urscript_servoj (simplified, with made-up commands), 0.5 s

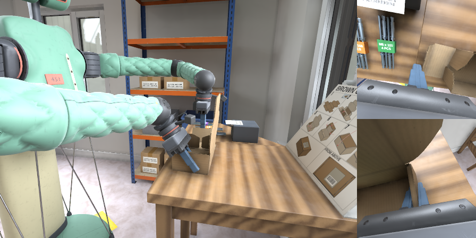R joints 83 44 -100 124 39 -79 91, 718 -115 823, 60 -2 -80, -4 -100 0, 9. L joints 90 48 -96 114 86 -84 64, 702 185 864, 0 1 -100, -3 -100 -1, 0. Torso joints 589. Base. Camera 802 -664 1110, -24 94 -24, 97 25 1
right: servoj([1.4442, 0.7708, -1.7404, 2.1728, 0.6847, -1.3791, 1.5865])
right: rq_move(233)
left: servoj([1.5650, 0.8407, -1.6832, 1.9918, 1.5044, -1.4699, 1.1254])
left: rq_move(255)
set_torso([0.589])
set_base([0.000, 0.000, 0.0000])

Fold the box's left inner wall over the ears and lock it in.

right: servoj([1.4395, 0.7701, -1.7435, 2.1782, 0.6549, -1.3818, 1.6022])
right: rq_move(240)
left: servoj([1.5585, 0.7768, -1.6957, 1.9824, 1.4974, -1.4478, 1.1790])
set_torso([0.586])
